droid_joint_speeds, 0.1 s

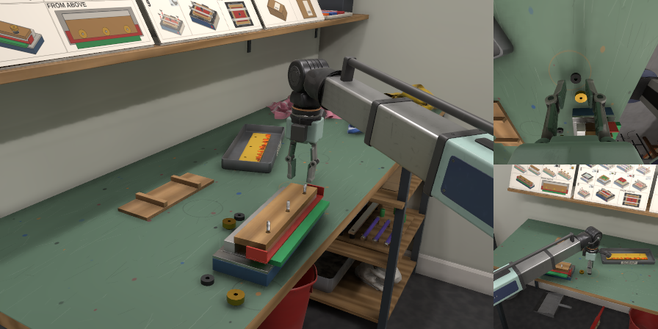R joints 34 97 137 137 0 -97 -129, 654 -408 44, 0 0 -100, -100 -8 0, 34. Torso joints 495. Base. Camera 235 565 469, 47 -81 -36, -86 -51 3

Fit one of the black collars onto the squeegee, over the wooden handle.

[0.00, -0.10, -0.003, -0.003, 0.00, 0.10, 0.00, 0.64, 0.000, 0.000, 0.000, 0.00]
